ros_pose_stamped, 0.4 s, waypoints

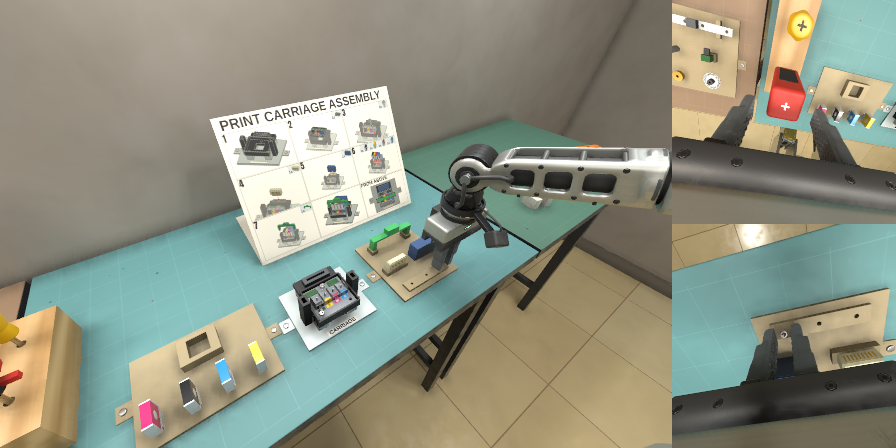R 424 -346 30, 0 -1 -100, -26 96 -1, 17. L 355 315 248, 0 0 -100, 26 -97 0, 64. Base. Camera 121 -26 455, 73 -23 -65, -30 -95 0
right_pose: {position: {x: 0.4242, y: -0.3463, z: 0.0302}, orientation: {x: 0.133, y: -0.991, z: 0.004, w: 0.002}}
right_gripper: {position: 0.0168}
left_pose: {position: {x: 0.3548, y: 0.3154, z: 0.2479}, orientation: {x: 0.991, y: 0.132, z: 0.000, w: 0.001}}
left_gripper: {position: 0.0642}
base: {forward: 0.0000, left: 0.0000, turn_left: 0.000}

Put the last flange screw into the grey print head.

right_pose: {position: {x: 0.4240, y: -0.3458, z: 0.0299}, orientation: {x: 0.134, y: -0.991, z: 0.004, w: 0.001}}
right_gripper: {position: 0.0128}
left_pose: {position: {x: 0.3546, y: 0.3156, z: 0.2479}, orientation: {x: 0.991, y: 0.132, z: 0.000, w: 0.001}}
